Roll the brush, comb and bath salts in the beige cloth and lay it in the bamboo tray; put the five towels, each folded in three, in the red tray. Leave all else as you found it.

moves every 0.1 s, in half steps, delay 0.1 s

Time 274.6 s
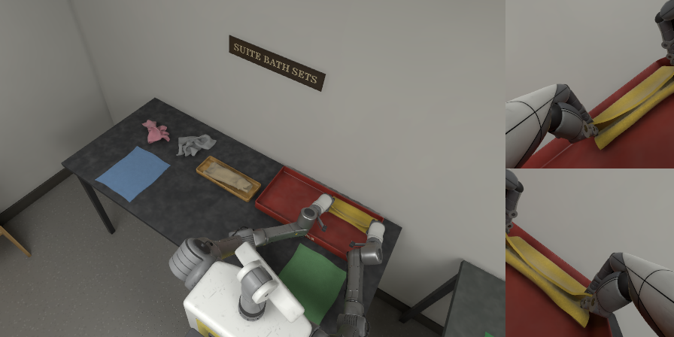C550 R658848453525581553535442573000t517539635i518557636m507548568r489547560e601818329 L611848484539581544446559439000t518454635i517441637m507452568r489453560e500810409

R499496499t503524491 Lt503476490
Rt503524491 Lt503476490
Rt503524491 Lt503476490
Rt503524491 Lt503476490
Rt503524491 Lt503476490
Rt503524491 Lt503476490
Rt503524491 Lt503476490
Rt503524491 Lt503476490
Rt503524491 Lt503476490
Rt503524491 Lt503476490
Rt503524491 Lt503476490
Rt502521492i504479491m500500501r500499501 Lt502480492i504523491m500500501r500501501
R499496499t500508496i501494496m500499505r500498505 Lt500495496i502508496m500501505r500502504
R499494499t499494499i499512500m500499509r500497509 L496494499t498512499i499489500m500501509r500503507
R497492497t498488499i498519500m500500508r500499508 L497492497t497518500i498485499m500499508r500501506
R496492496t498486501i499517500m500500506r500499506 L496490496t497519500i498485498m500502505r500501506
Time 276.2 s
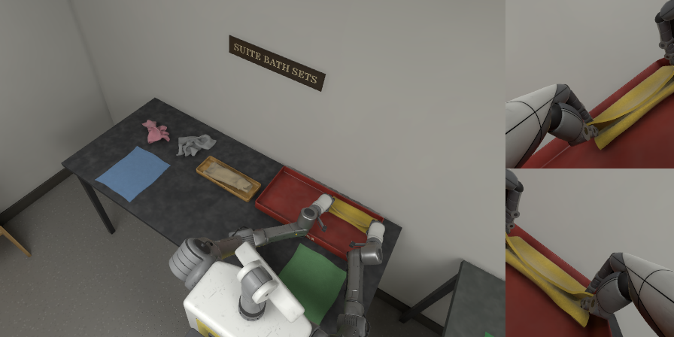C550 R658847453525581553535442573000t517540633i517559635m507547573r489545565e601818329 L611847484539581544446559439000t517457634i518439636m507453573r489455564e500810409

R496492496t498491501i499509500m500499504 L496490496t498510500i499492499m500501504r500501505
R496492496t500497500i500501499m500499503r500499502 L496490496t500503500i500498500m500501503
R497492494 L494490494t500499500
R494490492t500501500i500499500 L493492493
R491490492 L493492490i500501500
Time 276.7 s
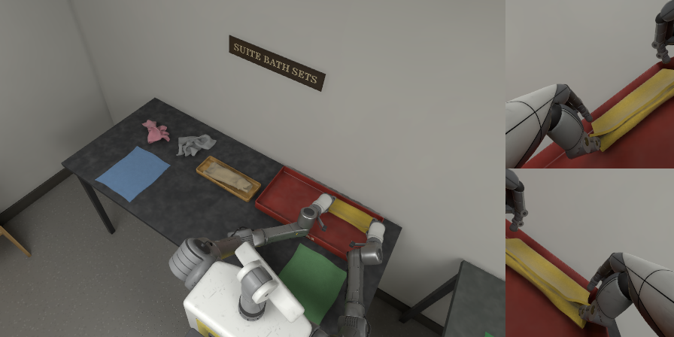C550 R657846452525581552535442573017t515527634i516574635m507547580r489543571e602818327 L610846484539581544446559439018t515473634i516425635m507453580r489457571e498811409

R488490489e507502490 L490490488
R488490486i500499500e507502487 L487490485
R487490482e504504484 L485490483
R487488479e502506480 L485488481
R484486476e504508479 L483486478
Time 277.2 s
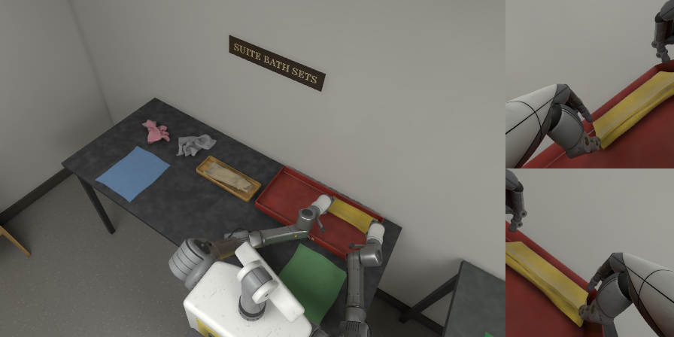C550 R655844449525581553535442573017t515528634i516574635m507547580r489543571e603820323 L608844480539581544446559439017t515472634i517426635m507453580r489457571e495813408

R481482476e504506476 L481482474
R481478474e505504474 L481478474
R481476474e508504474 L481476474
R482476475 L482474475
R484476479 L484476476
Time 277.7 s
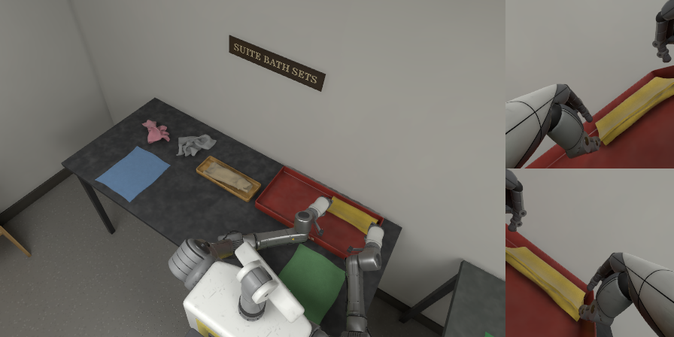C550 R651839443525581553535442573017t515528634i516574635m507547580r489543571e604822315 L604839474539581544446559439017t515472634i517426635m507453580r489457571e488817407

R488482483 L487482485
L493490493
hold
hold
R499496499
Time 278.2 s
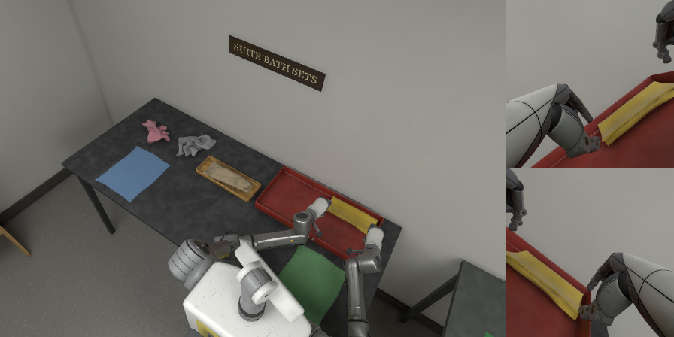C550 R649836440525581553535442573017t515528634i516574635m507547580r489543571e605822311 L602836471539581544446559439017t515472634i517426635m507453580r489457571e485818407

hold
hold
L499498499
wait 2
L499496499
hold
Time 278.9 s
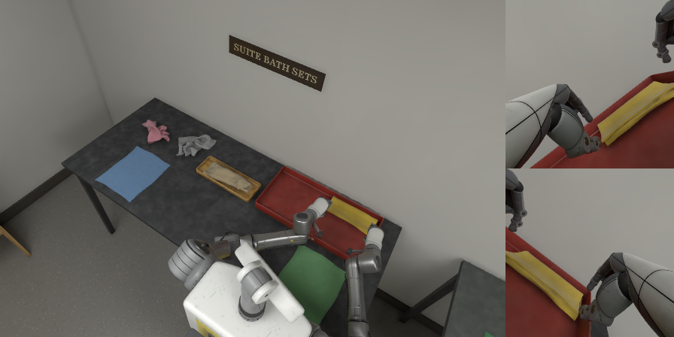C550 R649836440525581553535442573017t515528634i516574635m507547580r489543571e605822311 L602836471539581544446559439017t515472634i517426635m507453580r489457571e485818407

R496496499t500498500i500501500 L497496497t500502500i500498500
R491488492t499495500i500505500 L491490492t499506500i500495500
R485478483t499492500i500508500 L485478483t499509500i500491500
R477462469497500500500t498490500i499511500 L474460469499502501500t498511500i499490500
R464448457496500502500t498489500i499511500 L462448458497500503500t498511500i499489500e466502512
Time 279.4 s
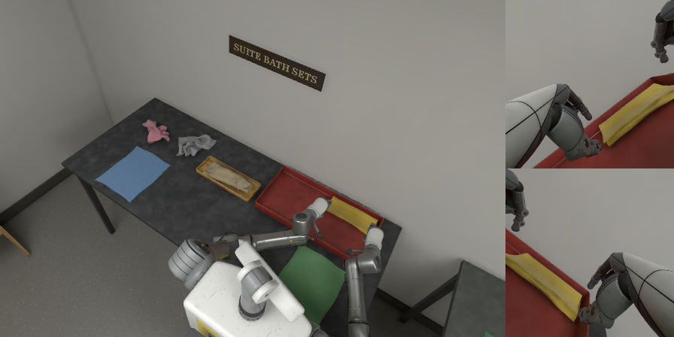C550 R647833437525581552535442573026t514522634i517580636m507547580r489543571e606823309 L600833469539581544446558439027t514479634i517419636m507453580r489457571e484818407

R449442443494500503500t498489500i500511500 L448442445496500504500t498511500i500489500e458504509
R439446433494500503500t498489500i500511500 L438448435494500506500t498511500i500489500e453510500
R432466427494500503500t498489499i500511500 L429468429t498510500i500490500e449518487
R426488427 L426486427496500504500e443524476
R422498428496498502500 L422496428e440526467
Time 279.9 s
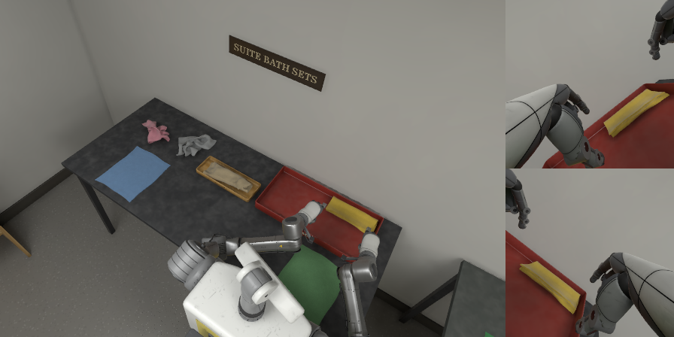C550 R631822419524584549537445575053t511504634i516599636m507547580r489543571e605825293 L583822450536584540444554438054t511497634i516401636m507453580r489457571e468823405

R419500428496498502500 L418500430497500503500e434524465
R413502428496500502500 L413504428497500503500e430522461
R409504430496500502500 L409504430497500503500e426518459
R407506433496500502500 L408506431497498503500e423514457
R409508436496500502500 L409508436497498503500
